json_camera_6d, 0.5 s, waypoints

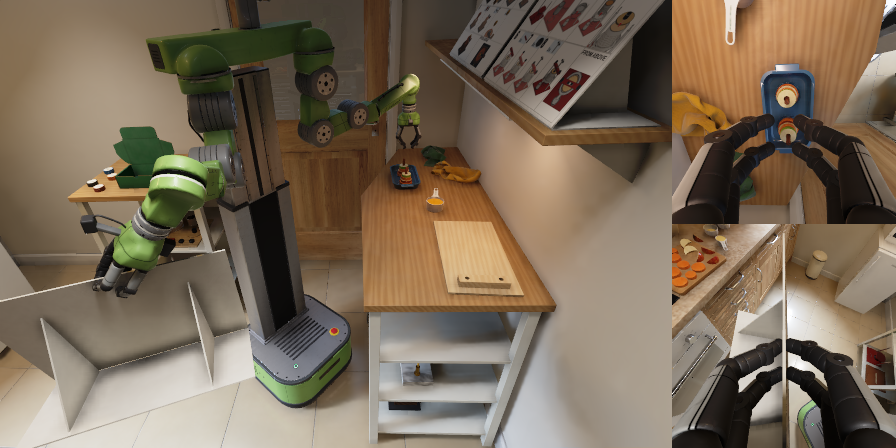R -406 109 647, -64 68 34, -34 -66 67, 0, tips 18 -5 145, 18 8 146, -18 8 146, -18 -5 146. L 325 -359 1614, 9 83 55, -99 2 13, 20, tips 19 18 147, 18 -19 147, -18 -18 147, -18 18 147. Base. Camera 1662, -5 -83 -55
{"right": {"position": [-0.406, 0.109, 0.647], "rotation": [-0.683, -0.314, -0.659, -0.343, -0.659, 0.669], "gripper": 0.000, "thumb": [0.018, -0.005, 0.145], "index": [0.018, 0.008, 0.146], "middle": [-0.018, 0.008, 0.146], "ring": [-0.018, -0.005, 0.146]}, "left": {"position": [0.325, -0.359, 1.614], "rotation": [-0.100, 0.556, -0.825, -0.991, 0.017, 0.131], "gripper": 0.020, "thumb": [0.019, 0.018, 0.147], "index": [0.018, -0.019, 0.147], "middle": [-0.018, -0.018, 0.147], "ring": [-0.018, 0.018, 0.147]}, "base": [0.000, 0.000, 0.000]}

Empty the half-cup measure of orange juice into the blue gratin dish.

{"right": {"position": [-0.405, 0.108, 0.647], "rotation": [-0.682, -0.304, -0.666, -0.352, -0.661, 0.662], "gripper": 0.000, "thumb": [0.019, 0.009, 0.138], "index": [0.018, -0.014, 0.134], "middle": [-0.018, -0.015, 0.133], "ring": [-0.018, 0.014, 0.136]}, "left": {"position": [0.337, -0.331, 1.571], "rotation": [-0.049, 0.551, -0.833, -0.996, 0.041, 0.085], "gripper": 0.021, "thumb": [0.019, 0.017, 0.147], "index": [0.018, -0.019, 0.147], "middle": [-0.018, -0.017, 0.146], "ring": [-0.018, 0.018, 0.147]}, "base": [-0.029, 0.024, 0.017]}
